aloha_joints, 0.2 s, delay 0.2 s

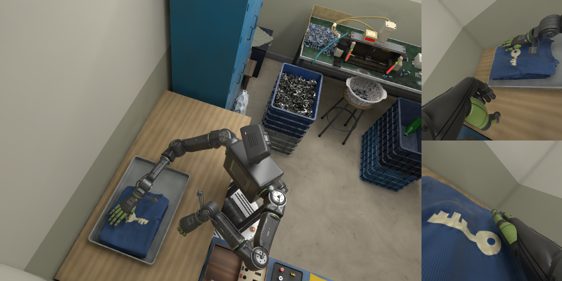R joints 55 33 -55 69 41 -30 19, 710 -195 840, 41 12 -90, 86 27 43, 30, tips 56 103 75, 27 143 97, 4 153 102, -18 145 97, -40 123 85. L joints 98 36 -78 113 72 -87 62, 468 74 1036, -5 2 -100, -97 25 5, 30, tips 15 -24 124, 21 -70 126, 4 -69 125, -13 -70 122, -28 -72 109. Torso joints 369. Base. Camera 705 406 2490, -35 -41 -84, -84 54 9
[1.713, 0.625, -1.365, 1.976, 1.255, -1.520, 1.086, 0.31, 0.015, -0.024, 0.124, 0.021, -0.070, 0.126, 0.004, -0.069, 0.125, -0.013, -0.070, 0.122, -0.028, -0.072, 0.109, 0.960, 0.572, -0.967, 1.198, 0.719, -0.524, 0.328, 0.31, 0.056, 0.103, 0.075, 0.027, 0.143, 0.097, 0.004, 0.153, 0.102, -0.018, 0.145, 0.097, -0.040, 0.123, 0.085, 0.369, 0.000, 0.000, 0.000]

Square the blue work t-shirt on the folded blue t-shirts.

[1.713, 0.624, -1.365, 1.975, 1.255, -1.520, 1.086, 0.31, 0.015, -0.025, 0.124, 0.021, -0.070, 0.125, 0.004, -0.069, 0.125, -0.013, -0.070, 0.122, -0.028, -0.071, 0.109, 0.952, 0.563, -0.969, 1.179, 0.716, -0.508, 0.323, 0.31, 0.056, 0.103, 0.075, 0.027, 0.143, 0.098, 0.004, 0.153, 0.102, -0.017, 0.145, 0.097, -0.040, 0.122, 0.086, 0.369, 0.000, 0.000, 0.000]
